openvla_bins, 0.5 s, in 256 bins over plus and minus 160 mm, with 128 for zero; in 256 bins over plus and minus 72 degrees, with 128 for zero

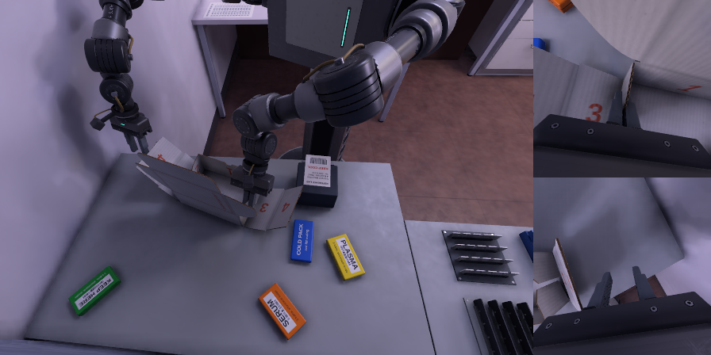R -409 -90 821, -5 73 68, -91 -31 26, 37. L -56 94 747, -17 89 42, -92 -30 26, 3. Base. Camera 701, -5 -57 -82

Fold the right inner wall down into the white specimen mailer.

188 154 111 114 152 101 146 128 128 128 128 128 128 0 128 128 128
